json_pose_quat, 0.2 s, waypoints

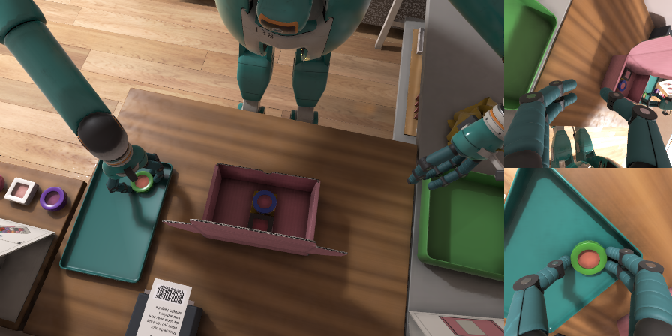R 486 -289 21, 0 1 -100, -64 77 1, 50, tips 0 -34 146, 12 33 147, -12 33 147. L 457 298 172, 31 -43 -85, 28 -81 52, 34, tips 0 26 146, 12 -25 146, -12 -24 147. Base. Camera 751 19 817, -39 -6 -92, -14 99 -1
{"right": {"position": [0.486, -0.289, 0.021], "rotation": [0.003, -0.341, 0.940, 0.005], "gripper": 0.050, "thumb": [0.000, -0.034, 0.146], "index": [0.012, 0.033, 0.147], "middle": [-0.012, 0.033, 0.147]}, "left": {"position": [0.457, 0.298, 0.172], "rotation": [0.251, 0.944, 0.181, 0.118], "gripper": 0.034, "thumb": [0.000, 0.026, 0.146], "index": [0.012, -0.025, 0.146], "middle": [-0.012, -0.024, 0.147]}, "base": [0.000, 0.000, 0.000]}

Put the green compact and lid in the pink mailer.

{"right": {"position": [0.486, -0.289, 0.020], "rotation": [0.004, -0.341, 0.940, 0.005], "gripper": 0.032, "thumb": [0.000, -0.012, 0.140], "index": [0.012, 0.016, 0.143], "middle": [-0.012, 0.017, 0.143]}, "left": {"index": [0.012, -0.024, 0.146], "middle": [-0.012, -0.025, 0.146]}}
